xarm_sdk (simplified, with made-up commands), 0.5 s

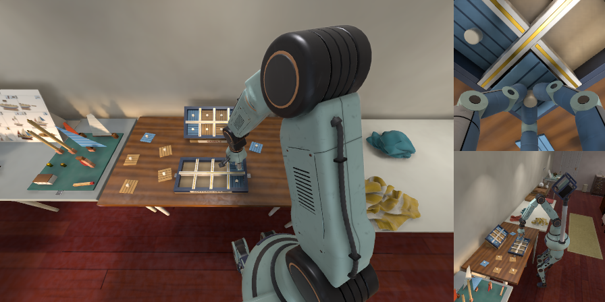R 408 53 57, 5 -8 -100, 100 3 4, 9, tips 0 -11 146, 11 7 146, -12 7 146. Base. Camera 43 193 713, 56 -14 -82, -24 -97 0
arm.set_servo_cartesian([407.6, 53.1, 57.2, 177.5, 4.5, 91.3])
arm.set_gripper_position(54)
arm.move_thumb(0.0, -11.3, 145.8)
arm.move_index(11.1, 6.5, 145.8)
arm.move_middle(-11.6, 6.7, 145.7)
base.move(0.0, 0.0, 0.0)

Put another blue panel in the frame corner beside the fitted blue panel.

arm.set_servo_cartesian([405.8, 54.4, 44.2, 179.0, 2.3, 91.4])
arm.set_gripper_position(0)
arm.move_thumb(0.0, -1.8, 140.8)
arm.move_index(-0.9, -0.9, 138.6)
arm.move_middle(0.5, -0.9, 138.5)
